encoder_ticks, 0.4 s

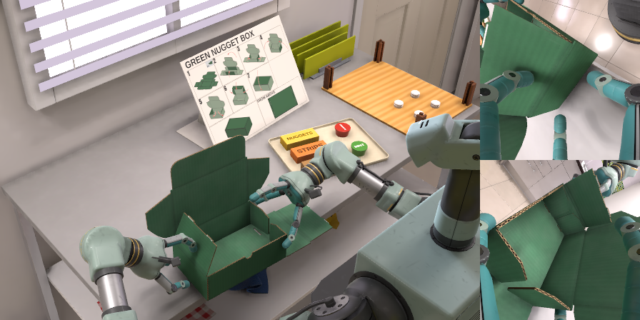R joints 30 25 -20 90 124 -89 24, 517 -63 100, 8 95 -30, 88 8 48, 142, tips 0 -88 143, 69 40 147, -86 51 135. L joints 49 38 -37 82 132 -108 29, 530 177 95, -6 -71 -70, -83 43 -36, 74, tips 0 46 147, 39 -22 147, -39 -22 146. Torso joints 410. Base. Camera -269 710 1164, 58 -52 -63, -66 -75 0
2395,2331,1820,3070,3461,1031,2318,142,0,-88,143,69,40,147,-86,51,135,2609,2485,1628,2980,3550,815,2374,74,0,46,147,39,-22,147,-39,-22,146,410,0,0,2048

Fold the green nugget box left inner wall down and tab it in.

2394,2330,1820,3070,3460,1032,2316,142,0,-85,145,68,39,147,-81,47,139,2694,2465,1511,3068,3448,780,2544,48,0,41,147,34,-20,147,-34,-20,146,410,0,0,2048
